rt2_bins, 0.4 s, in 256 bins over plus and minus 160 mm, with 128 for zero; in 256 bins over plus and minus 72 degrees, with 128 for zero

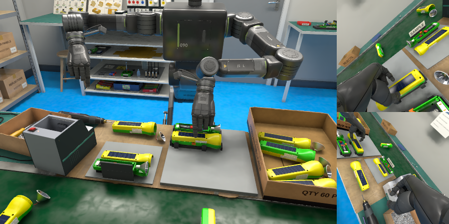R 421 -390 955, 0 0 -100, 90 43 0, 5, tips 15 33 125, 16 61 126, 7 44 74, -10 40 66, -21 39 60. L 518 29 831, 0 -2 -100, -100 7 0, 20, tips 15 -22 124, 15 -70 126, 6 -43 74, -10 -41 66, -21 -39 60. Camera 1252 2 1322, -86 -9 -50, -10 99 1

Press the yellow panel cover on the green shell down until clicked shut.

0 128 128 128 128 128 128 244 128 128 128 128 128 128 128 128 128 128 128 128 128 128 128 127 122 128 129 128 128 229 128 124 128 128 134 128 128 128 128 128 128 128 128 128 128
